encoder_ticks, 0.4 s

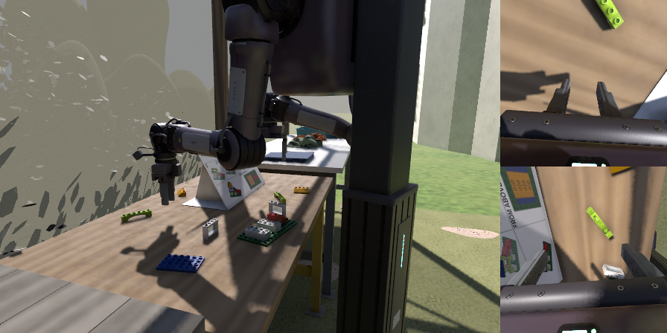R joints -6 10 -14 119 23 -112 62, 391 -198 912, 0 0 -100, -93 -36 0, 110. L joints 5 0 -6 90 10 -95 32, 475 199 815, -1 0 -100, 58 -81 -1, 38. Torso joints 811. Base. Camera -368 704 1106, 68 -71 -19, -73 -69 -1
1977,2165,1887,3401,2310,777,2759,110,2103,2051,1980,3073,2156,962,2413,38,811,0,0,2048

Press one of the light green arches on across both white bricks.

1976,2165,1887,3402,2311,777,2759,110,2270,2048,2032,2861,2283,1014,2579,38,811,0,0,2048
